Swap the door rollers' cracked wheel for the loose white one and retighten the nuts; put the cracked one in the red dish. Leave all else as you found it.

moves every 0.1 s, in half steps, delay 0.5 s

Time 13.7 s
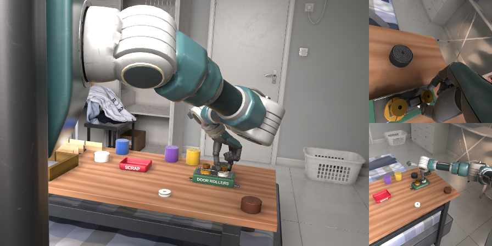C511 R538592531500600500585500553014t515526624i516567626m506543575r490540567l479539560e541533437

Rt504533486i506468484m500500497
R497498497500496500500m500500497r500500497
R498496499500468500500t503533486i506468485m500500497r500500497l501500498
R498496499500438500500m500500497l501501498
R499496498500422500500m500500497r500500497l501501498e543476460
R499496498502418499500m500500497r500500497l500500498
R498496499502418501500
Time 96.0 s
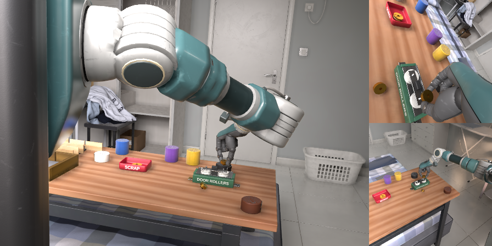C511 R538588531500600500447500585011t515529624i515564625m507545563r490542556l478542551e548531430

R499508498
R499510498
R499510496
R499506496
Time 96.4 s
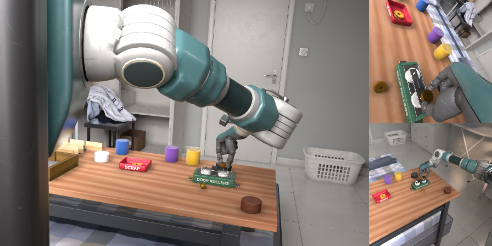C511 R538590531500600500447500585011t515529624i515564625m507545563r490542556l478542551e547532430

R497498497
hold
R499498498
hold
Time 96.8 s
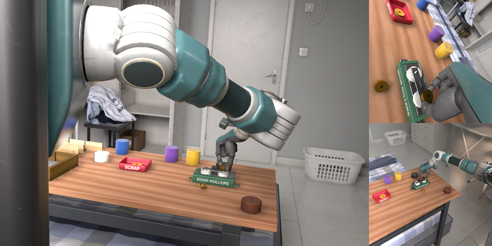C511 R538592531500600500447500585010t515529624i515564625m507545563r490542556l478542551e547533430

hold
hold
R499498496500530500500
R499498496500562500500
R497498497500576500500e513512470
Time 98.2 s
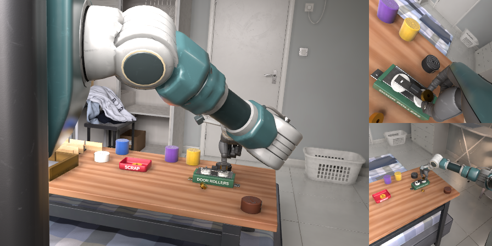C511 R538592531500600500534500594010t515529624i515564626m507545563r490542556l478542551e543545425

Rt501507498i501494498
Rt499500500i500501500r500499500
Rt500499500r500499500
Rt500499500i500502500
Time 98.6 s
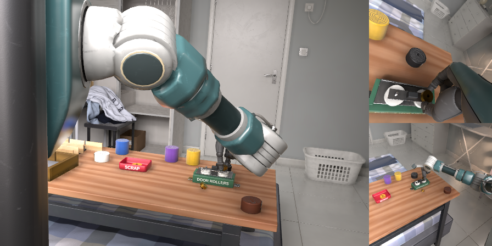C511 R538592531500600500559500581011t515529624i515563625m507545563r490542556l478542551e540546427

Rt500498500i500502500
Rt500497500i500503500
Rt500495500i500505500m500499505r500498502l500500503
Rt500497500m500498507r500499506l500499503
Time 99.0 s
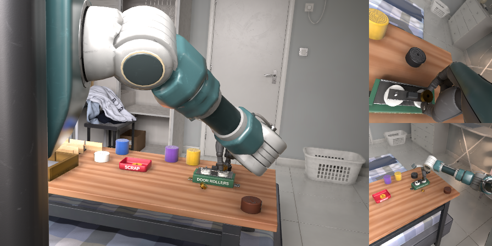C511 R538592531500600500558500581014t515526624i515565626m507545563r490542556l478542550e540546427

Rt500499500m499499509r500499505l501498506
Rm499500506r500500504l500499503
R498498499500472500500m499501504r500500502l501498503
R498498499500430500500m500500502r500500502l501499503
R512496497500430500500m500500502r500500502
R530494494502462499500r500500502
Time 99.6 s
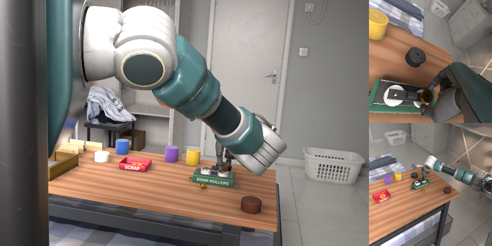C511 R538592531500600500558500581019t515522624i515570625m507543568r490540560l478541553e540546427

R531494506r500500502l500500502
R519496526r500500502
R501498527
R484500508500500500500
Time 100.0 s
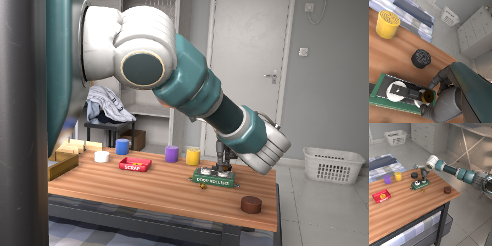C511 R538592531500600499532501595019t515523624i515571626m506543573r490540563l479539557e545543424

R472498497
R464498497t503502500
R464500503
R466498511t508505500
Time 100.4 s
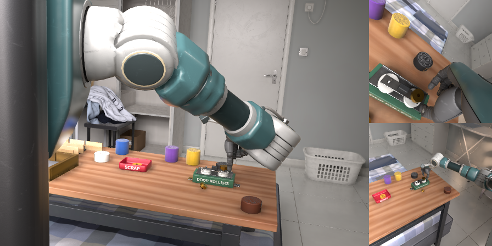C511 R543592534500600500523500597019t515523624i515571626m506543574r490540566l479539560e544542427

R469498492t510508500
R473498451t507512499
R490498439t502506499
R509496464t498500500
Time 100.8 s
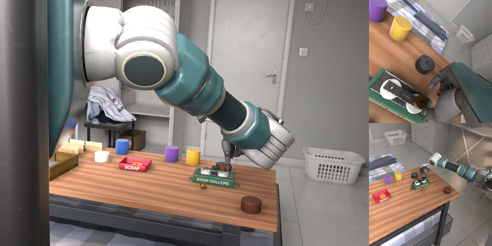C511 R540592534501600499523500597024t509518624i515571626m506543574r490540566l479539560e543543427

R522498490t497498500
R531500492i499495499
R535498483i499494499
R529498476i499491499
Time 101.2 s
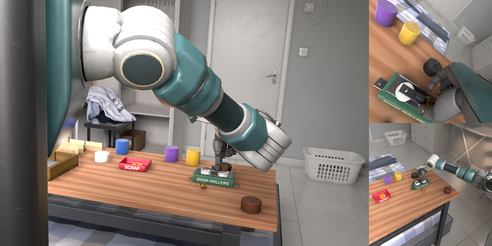C511 R533592530501600500523500597018t518525624i515571626m506543574r490540566l479539560e546544422

R522500507i500489499
R522498558i501491499
R508500568i500499500
R486500533i500502500
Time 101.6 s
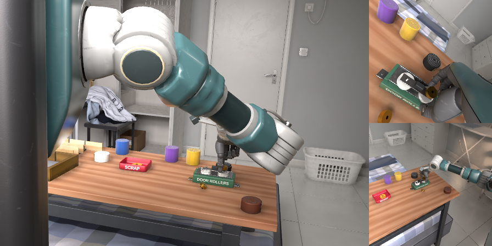C511 R538592527500600500522500597022t516523624i515578626m506543574r490540566l479539560e548542419

R473498501i500503500
R465496495i500502500
R464498503t505503500
R466498513t507505500
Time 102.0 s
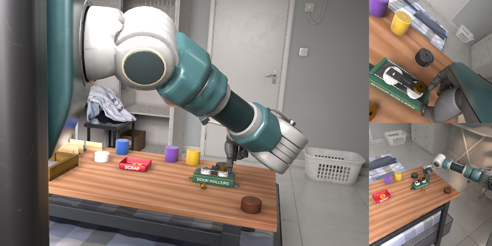C511 R544592532500600500523500597017t515523624i515567625m506543574r490540566l479539560e544542427

R471498491t509509500
R475498451t507513499
R492498438t502506499e538492449
R509496463t498500500
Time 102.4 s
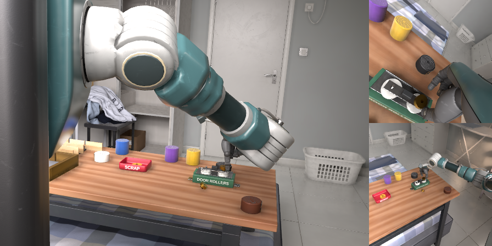C511 R539592534500600499523500597024t510518624i515570625m506543574r490540566l479539560e542543427

R522498488t497498500
R531500492
R535498485i499494499
R529498476t499499500i499490499
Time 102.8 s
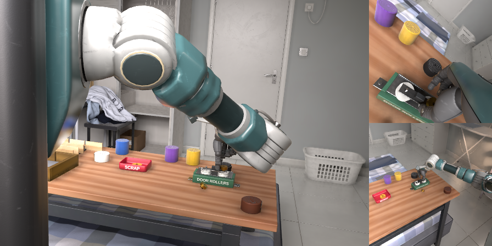C511 R533592530501600500523500597017t518525624i515570625m506543574r490540566l479539560e546544422

R522498507i500489499
R522500558i501491499
R508502568i500499500
R486500533i500502500
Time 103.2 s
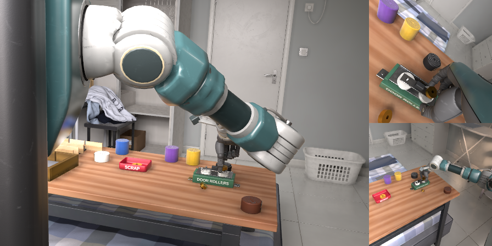C511 R538592527500600500522500597022t516524624i515578626m506543574r490540566l479539560e548541420

R473496501i500504500
R467496494t504502500i500502500
R464498503t506503500
R466498513t508505500
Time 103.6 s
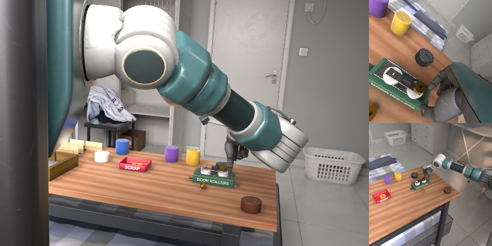C511 R544592532500600500523500597017t515523624i515567625m506543574r490540566l479539560e544542427

R469496492t509509500
R475498451t506513499
R492498438t501506499
R509496464t498500500
